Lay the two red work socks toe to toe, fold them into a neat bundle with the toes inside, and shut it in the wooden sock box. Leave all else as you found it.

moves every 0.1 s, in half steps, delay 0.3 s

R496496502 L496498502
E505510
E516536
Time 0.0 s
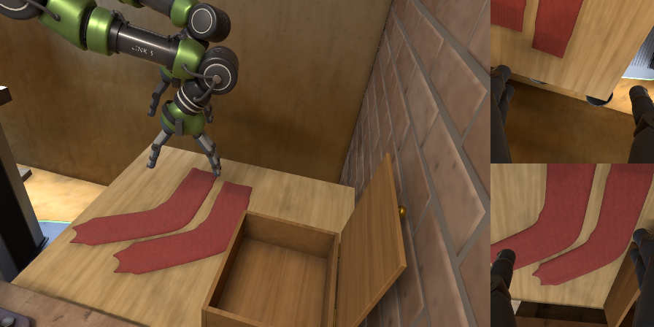C535 R475611402500600500600500498126t500425646i512574647m488574647e411525404 L467600443500600500400500502126t500575645i512426647m488426647e411518482

R496498502 E530567
E540591
E542594
L495496504 E533574
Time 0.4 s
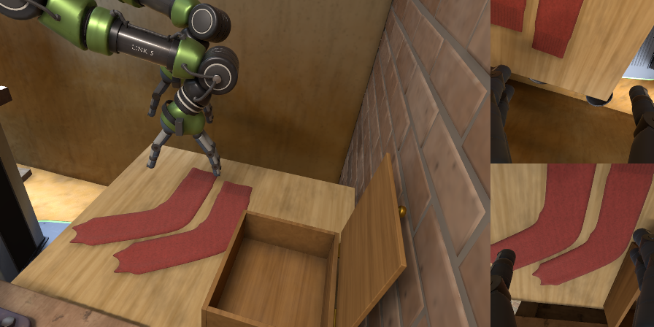C535 R475611402500600500600500498126t500425646i512574647m488574647e411525404 L467600443500600500400500502126t500575645i512426647m488426647e412517481

hold
hold
hold
hold
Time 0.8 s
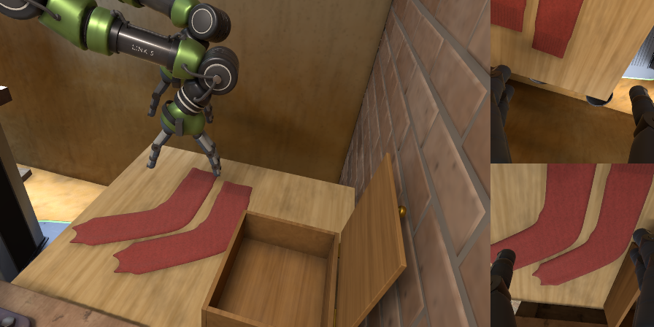C535 R475611402500600500600500498126t500425646i512574647m488574647e411525404 L467600443500600500400500502126t500575645i512426647m488426647e411518481

hold
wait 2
R503504489491520488500t500508500i500492500m500492500 L517500518502478491500t500491500i500509500m500509500
R509510477484542477500t500512500i500488500m500488500 L536500534502456485500t500488500i500512500m500512500
R511516468478558471500t500511500i500489500m500489500 L547502548503438481500t500489500i500511500m500511500
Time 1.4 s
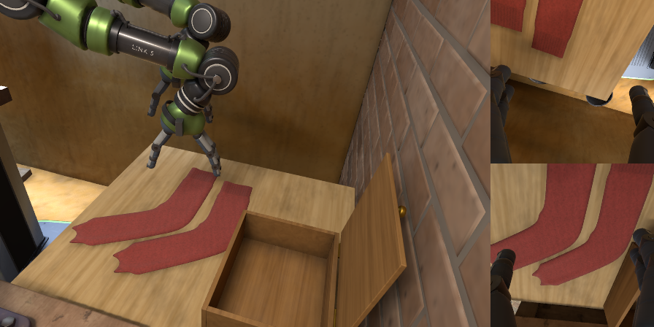C535 R475611402500600500600500498126t500425646i512574647m488574647e411525404 L467600443500600500400500502126t500575645i512426647m488426647e411518482

R509514469478564469500t500510499i500490499m500490499 L544500553503432481500t500489500i500511500m500511500
R505512470478566471500t500511500i500489500m500489500 L539500554504430483500t500489500i500511500m500511500
R496508470482566470500t500511500i500489500m500489500 L531500558502430485500t500489500i500511500m500511500
R489504472485568473500t500512500i500488500m500488500 L521500557499430488500t500489500i500511500m500511500
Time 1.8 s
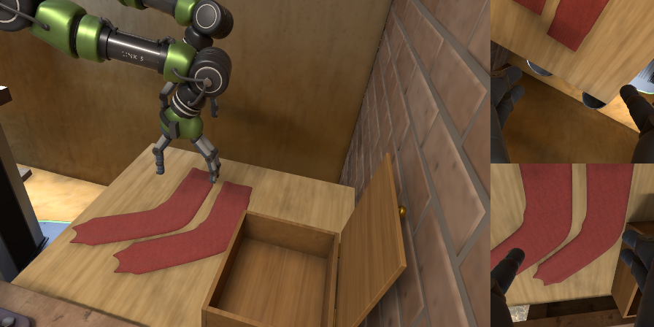C535 R477613398510599490596487475107t500437646i512561647m488561647e406529403 L473600448507600503403508478107t500563646i512439647m488439647e410521486

R479502474489568474500t500511500i500489500m500489500 L511498559498430490500t500489500i500511500m500511500
R472498478492570475500t500511500i500489500m500489500 L500498558495430495500t500489500i500511500m500511500
R465496482494570477500t500511500i500488500m500488500 L493498555493430498500t500489500i500511500m500511500
R457494486498572478500t500512500i500488500m500488500 L485498553492430500500t500489500i500512500m500512500
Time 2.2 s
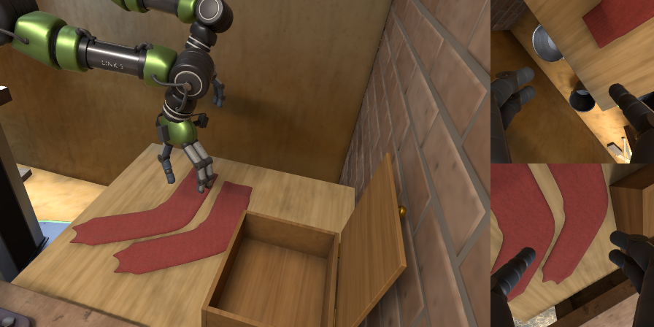C535 R477615393519594473576468443079t500451646i512547647m488547647e396537403 L479601458513599508421516441080t500549646i512452647m488452647e406528493

R450492492503572481500t500512500i500488500m500488500 L476498552490430502500t500488500i500512500m500512500
R445492495506572482500t500512500i500488500m500488500 L467496550489430505500t500487500i500512500m500512500
R440488501508572483500t500504499i500497499m500497499 L462494547485432508500t500496499i500503499m500503499
R436486508513572484500t500514496i500489497m500489497 L455494542484432508500t500487496i500511497m500511497
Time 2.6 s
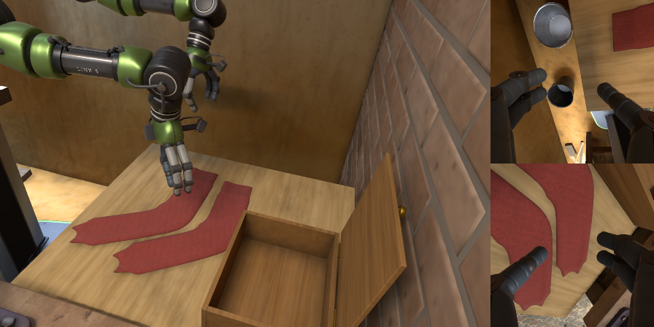C535 R471614389518591462541458419051t500465646i512534647m488534647e384543403 L478601467510599510452513413053t500536646i512466647m488466647e398535500

R433484513515572486500t500503499i500498499m500498499 L454494539484436510500t500497500i500502500m500502500
R429482520519570487500t500512497i500490498m500490498 L463494526487454507500t500488497i500509498m500509498
R428478525522570488500t500498502i500500502m500500502 Lt500501501i500500501m500500501
R427474529526570489500t500506499i500496500m500496500 Lt500494498i500505499m500505499
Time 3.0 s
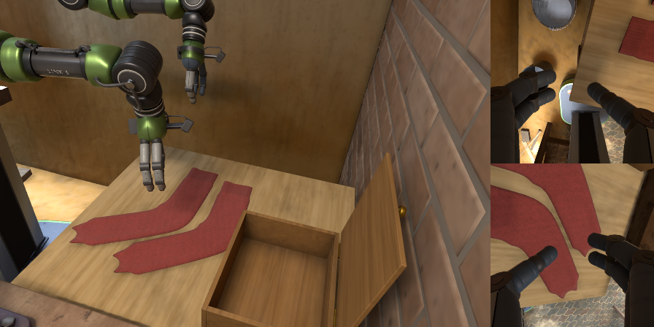C535 R461612389510592461500461408028t500478644i512523645m488523645e371548403 L471600475503600504490504401030t500523644i512476645m488476645e388542507

R426470533529568491500t500495502i500502501m500502501 L498500500t500505502i500499501m500499501
R425466540531566492500 Li500499501m500499501
R425460544533566494500
R426456548538564494500
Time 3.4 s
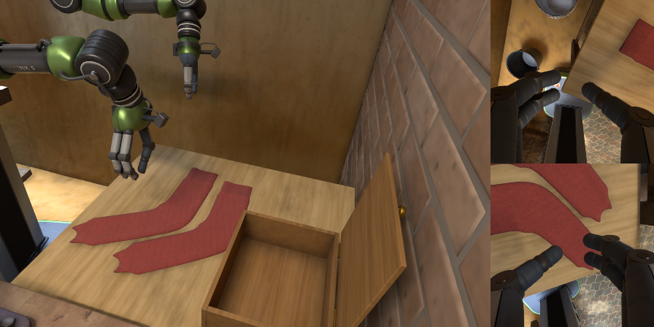C535 R449609394503596471459475412021t500482644i512520646m488520646e356551404 L468599477500600500506500400021t500518644i512480645m488480645e382545510

R430456549538560494500
R449468536526542496500
R474484519514522498500
hold
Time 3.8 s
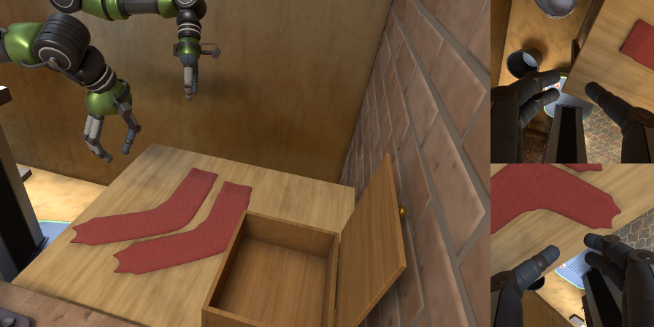C535 R437602402499600491428493431027t500477645i512521646m488521646e341552406 L468599477500600500505500400028t500523646i512479647m488479647e382545510

R500500500
hold
R498498500
hold
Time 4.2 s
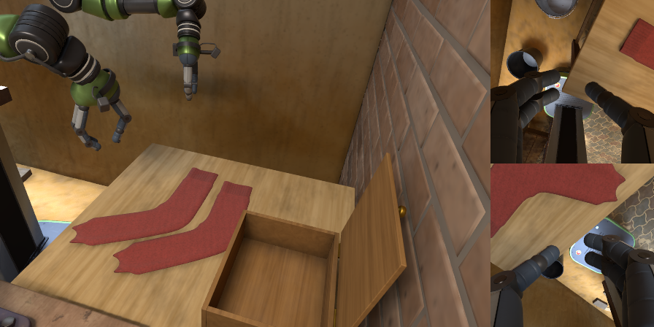C535 R432599405500600500419500442027t500477645i512521646m488521646e332551407 L468599477500600500505500400028t500523646i512479647m488479647e382545510

R494498501 L494498501
R494498501 L494496501
hold
hold
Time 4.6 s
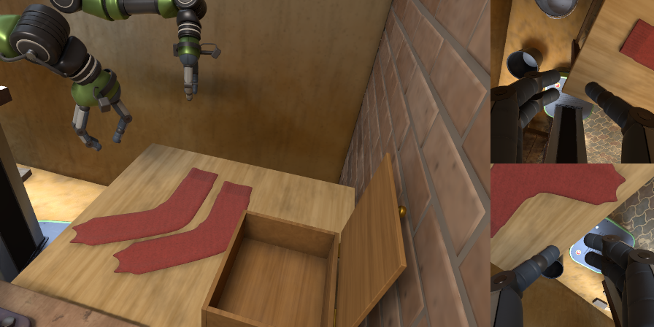C535 R432599405500600500419500442027t500477645i512521646m488521646e333551407 L468599477500600500505500400028t500523646i512479647m488479647e382545510

R498498500
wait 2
B502499498
B510497490
L498500500 B523494479
